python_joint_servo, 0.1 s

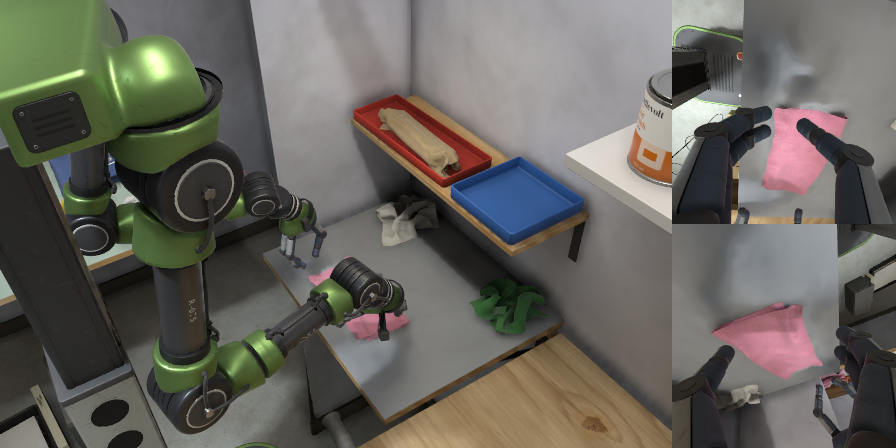R joints -11 -18 111 3 -53 -139, 415 -87 965, 3 47 -88, -94 32 14, 112, tips 0 -65 146, 12 64 147, -12 64 147. L joints -16 -23 117 -15 -53 -152, 391 147 968, 7 -7 -99, 99 11 6, 27, tips 0 23 145, 12 -21 146, -12 -21 146. Torso joints 816. Base. Camera -50 -884 1997, 35 68 -64, 86 -50 -7
right.servo_j([-0.192, -0.306, 1.937, 0.045, -0.932, -2.431])
right.gripper.move(0.112)
right.move_thumb(0.000, -0.065, 0.146)
right.move_index(0.012, 0.064, 0.147)
right.move_middle(-0.012, 0.064, 0.147)
left.servo_j([-0.280, -0.397, 2.043, -0.255, -0.921, -2.651])
left.gripper.move(0.027)
left.move_thumb(0.000, 0.023, 0.145)
left.move_index(0.012, -0.021, 0.146)
left.move_middle(-0.012, -0.021, 0.146)
torso.move(0.816)
base.move(0.000, 0.000, 0.000)

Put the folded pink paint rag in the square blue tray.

right.servo_j([-0.358, -0.236, 1.963, -0.256, -1.153, -2.123])
right.gripper.move(0.119)
right.move_thumb(0.000, -0.068, 0.146)
right.move_index(0.012, 0.068, 0.147)
right.move_middle(-0.012, 0.068, 0.147)
left.servo_j([-0.252, -0.438, 2.142, -0.263, -0.989, -2.690])
left.move_thumb(0.000, 0.023, 0.146)
left.move_index(0.012, -0.022, 0.146)
left.move_middle(-0.012, -0.021, 0.147)
